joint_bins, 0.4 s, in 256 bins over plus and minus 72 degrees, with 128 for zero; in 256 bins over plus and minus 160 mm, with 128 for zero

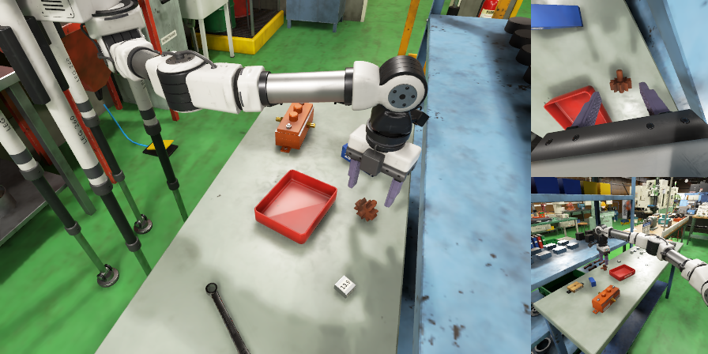R joints 42 97 -88 45 -86 97 -61, 886 -230 77, -1 0 -100, 90 -44 -1, 68. Torso joints 582. Base. Camera 820 -701 536, -21 69 -69, 96 26 -4

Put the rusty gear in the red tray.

128 128 128 127 128 128 137 157 128 128 128 128
